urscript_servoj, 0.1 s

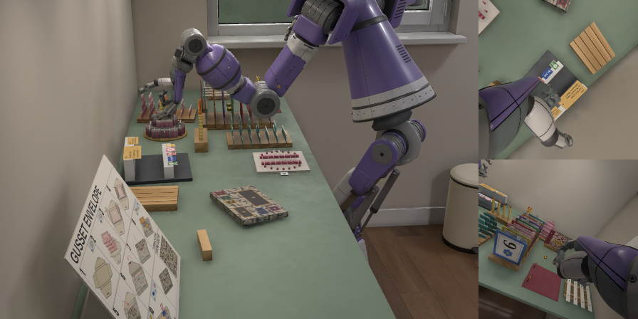R joints 127 96 -104 127 99 -48 -6, 395 -279 282, 2 14 -99, 81 58 10, 0, tips 33 78 94, 29 110 121, 5 40 64, -10 38 59. L joints 47 12 45 112 -6 -109 161, 423 552 223, 74 53 -41, 37 18 91, 69, tips 15 -7 124, 23 -91 126, 7 -92 125, -10 -40 66. Torso joints 461. Base. Camera -805 1774 730, 55 -75 -37, -81 -59 -1
servoj([2.2104, 1.6691, -1.8237, 2.2202, 1.7214, -0.8438, -0.1052]) # right
rq_move(255) # right
set_thumb([0.033, 0.078, 0.094]) # right
set_index([0.029, 0.110, 0.121]) # right
set_middle([0.005, 0.040, 0.064]) # right
set_ring([-0.010, 0.038, 0.059]) # right
servoj([0.8273, 0.2128, 0.7891, 1.9582, -0.1126, -1.9024, 2.8119]) # left
rq_move(72) # left
set_thumb([0.015, -0.007, 0.124]) # left
set_index([0.023, -0.091, 0.126]) # left
set_middle([0.007, -0.092, 0.125]) # left
set_ring([-0.010, -0.040, 0.066]) # left
set_torso([0.461])
set_base([0.000, 0.000, 0.0000])

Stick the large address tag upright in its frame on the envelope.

servoj([2.2112, 1.6692, -1.8230, 2.2197, 1.7227, -0.8443, -0.1058]) # right
set_thumb([0.033, 0.078, 0.095]) # right
set_index([0.029, 0.111, 0.121]) # right
servoj([0.8355, 0.1941, 0.8103, 1.8271, -0.1558, -1.8254, 2.8736]) # left
rq_move(130) # left
set_thumb([0.015, -0.021, 0.124]) # left
set_index([0.023, -0.080, 0.126]) # left
set_middle([0.007, -0.080, 0.125]) # left
set_ring([-0.009, -0.040, 0.066]) # left
set_base([0.000, 0.000, 0.0001])
